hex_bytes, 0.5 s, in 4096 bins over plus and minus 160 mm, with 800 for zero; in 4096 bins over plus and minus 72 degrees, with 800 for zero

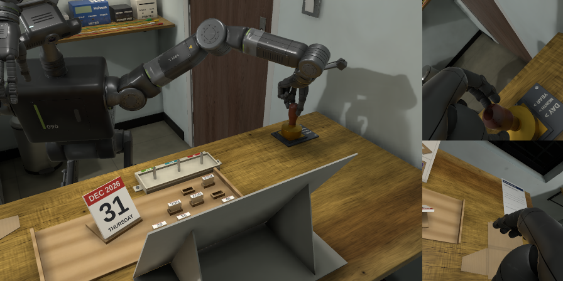R -424 332 765, 0 100 0, 12 0 -99, 96, tips 15 -12 123, 21 106 124, 4 106 125, -13 107 122, -28 104 102. L 269 544 1086, 1 100 0, 27 -1 -96, 39, tips 15 -20 124, 24 -74 125, 6 -74 126, -10 -40 66, -21 -39 59. Base. Camera 1475, 0 52 85, 100 0 0

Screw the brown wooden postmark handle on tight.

8008008008008008000008008008008008008008008008008008008008008008008037FC7FE8027FA9E8E0080F7007CD7F08907E57FA8977D48018007E48077FF7E3800800800
